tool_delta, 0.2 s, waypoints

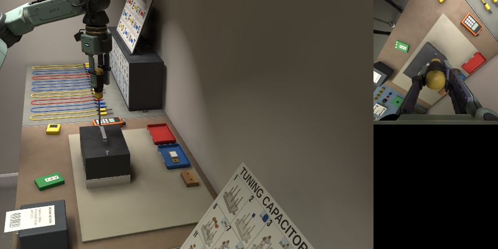R -248 459 1182, 2 100 -2, 52 1 86, 31. Base. Camera 750, 3 45 89, 100 -7 0

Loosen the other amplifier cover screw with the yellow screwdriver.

R500500501499500442491 B500500500
